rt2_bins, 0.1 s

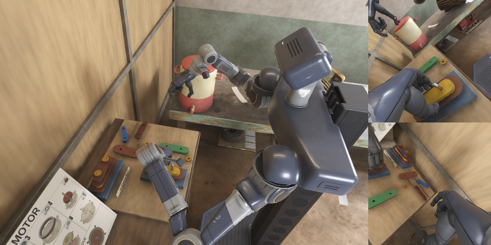R 444 -258 214, 0 0 -100, 94 35 0, 42, tips 15 7 118, 15 86 119, 6 43 74, -10 40 66, -21 39 59. L 435 62 83, 0 1 -100, 6 100 1, 40, tips 15 -19 124, 21 -74 126, 4 -74 126, -12 -75 122, -27 -76 110. Base. Camera 269 640 912, 12 -72 -69, -98 -20 4

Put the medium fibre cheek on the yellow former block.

0 128 128 128 128 128 128 143 128 128 128 128 128 128 128 128 128 128 128 128 128 128 128 128 128 139 128 128 128 149 128 128 128 128 128 128 128 128 128 128 128 128 128 128 128 128 128 128
